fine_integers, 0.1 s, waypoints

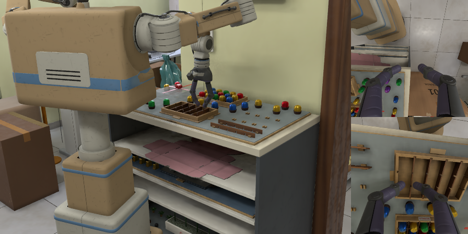R 367 -253 67, 1 4 -100, 28 96 4, 15, tips 0 -17 146, 0 15 146. L 316 260 185, -1 0 -100, 26 97 0, 35, tips 0 26 147, 0 -25 146. Base. Camera -1097 -814 550, 86 40 -32, 40 -91 -4
36740,-25270,6698,4523,31066,652,1511,0,-1715,14627,0,1457,14635,31571,25977,18544,-4036,-31103,15,3479,0,2600,14653,0,-2539,14647,0,0,0

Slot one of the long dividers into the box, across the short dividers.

35147,-27841,7873,1155,31427,530,1427,0,-1597,14618,0,1519,14642,31583,25985,18520,-4192,-31094,4,3467,0,2597,14658,0,-2519,14698,0,-1,0
